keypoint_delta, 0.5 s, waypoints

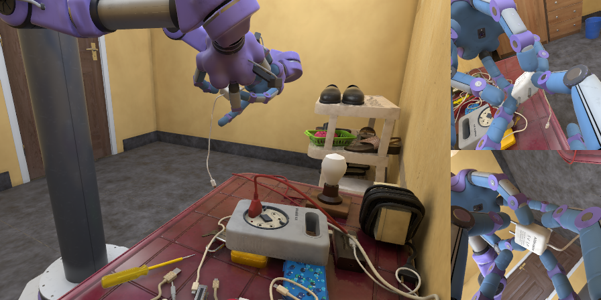R 18 47 694, 7 49 87, -99 14 0, 66, tips 0 -42 179, 43 0 179, 1 44 179, -42 0 179. L 28 55 717, -63 19 -75, -72 -51 47, 29, tips 0 24 178, 116 0 177, -1 -25 178, -115 0 176. Camera 893, 0 29 96, 100 -1 0

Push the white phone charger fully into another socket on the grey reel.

R499500485495494504503488507t500500500i500500499m500500500r499500500 L498503501515501488493486502t500473483i499500500m501540472r500500501
